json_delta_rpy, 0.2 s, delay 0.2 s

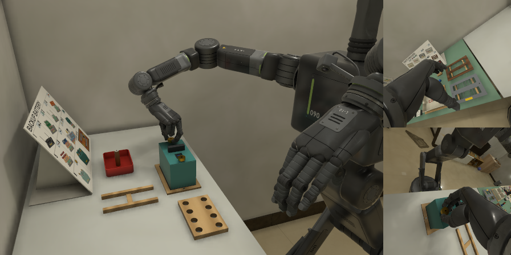R 399 -372 125, 0 0 -100, -65 76 0, 16, tips 15 30 124, 24 61 126, 6 62 125, -10 40 61, -21 40 55. L 419 282 340, 0 0 -100, -100 0 0, 96, tips 15 12 123, 21 -106 124, 4 -106 125, -13 -107 122, -28 -104 102. Base. Camera 751 561 627, -38 -82 -42, -91 42 0

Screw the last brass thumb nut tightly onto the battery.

{"right": {"position": {"x": -0.5, "y": -0.1, "z": 0.0}, "rotation": {"roll": 0.1, "pitch": -0.1, "yaw": -23.7}, "grip": 0.01, "little": {"little_x": -0.2, "little_y": 0.5, "little_z": -1.0}}, "left": {"position": {"x": -0.3, "y": -0.1, "z": 0.1}}}
